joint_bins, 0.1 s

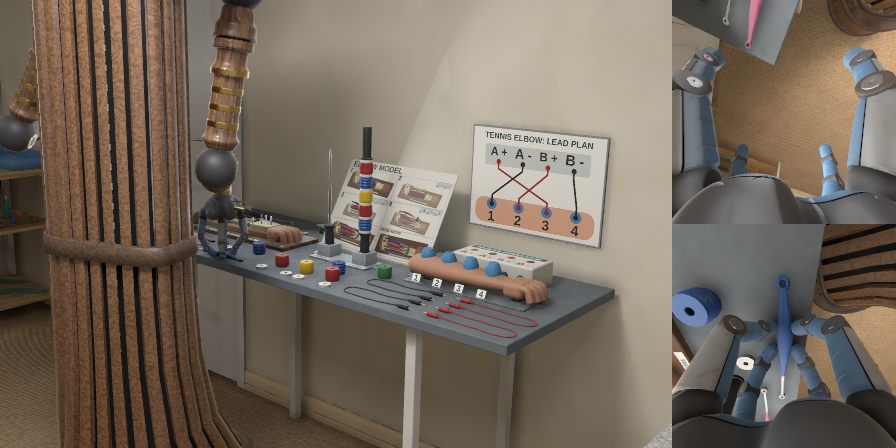R joints 17 -12 -45 98 -9 -89 -89, 389 6 19, 0 0 -100, -45 89 0, 36, tips 0 -27 179, 28 0 179, 0 29 179, -27 0 179. L joints -68 -29 87 111 35 -102 42, 463 520 199, 9 -7 -99, -64 -77 -1, 195, tips 0 110 179, 110 0 179, 0 -110 179, -110 0 179. Torso joints 591. Base. Camera -1783 -1255 706, 90 37 -23, 38 -92 1

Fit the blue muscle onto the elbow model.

128 128 128 128 128 128 128 25 128 129 127 128 128 127 128 126 127 128 128 127 128 128 128 128 128 128 128 255 128 128 128 128 128 128 128 128 128 128 128 128 128 128 128 128
